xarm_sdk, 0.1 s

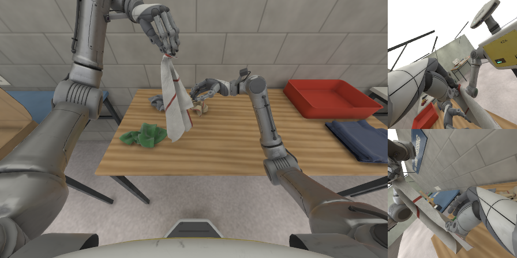R 599 -6 301, -47 83 -31, 87 49 0, 23, tips 16 32 133, 25 70 135, 7 72 135, -11 73 131. L 576 75 482, -33 -47 -82, 47 67 -58, 0, tips 17 -39 135, 25 -54 136, 9 -55 137, -12 -51 131. Base. Head 0 49. Camera 135 0 622, 66 0 -75, 0 -100 0
right.set_servo_cartesian([599.4, -6.0, 301.4, -179.5, -72.0, 119.0])
right.set_gripper_position(189)
right.move_thumb(15.5, 31.9, 133.4)
right.move_index(24.6, 69.9, 135.0)
right.move_middle(6.6, 72.4, 134.8)
right.move_ring(-11.4, 72.6, 131.4)
left.set_servo_cartesian([575.5, 75.2, 482.0, -144.9, -0.1, 144.8])
left.set_gripper_position(0)
left.move_thumb(16.5, -38.8, 135.1)
left.move_index(25.4, -53.7, 135.6)
left.move_middle(9.2, -54.6, 136.9)
left.move_ring(-11.7, -51.1, 131.0)
base.move(0.0, 0.0, 0.0)
head.move(0.1, 48.6)

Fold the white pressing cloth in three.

right.set_servo_cartesian([593.0, -8.6, 300.6, -179.5, -72.0, 119.0])
right.set_gripper_position(213)
right.move_thumb(14.7, 29.6, 134.2)
right.move_index(24.4, 72.2, 135.7)
right.move_middle(6.6, 72.6, 135.6)
right.move_ring(-11.4, 73.0, 131.4)
left.set_servo_cartesian([575.6, 75.3, 482.1, -144.9, -0.1, 144.8])
left.move_thumb(21.4, -77.1, 117.0)
left.move_index(18.7, -32.1, 124.4)
left.move_middle(5.4, -41.1, 129.6)
left.move_ring(-11.7, -51.8, 131.0)
base.move(0.0, 0.1, 0.0)
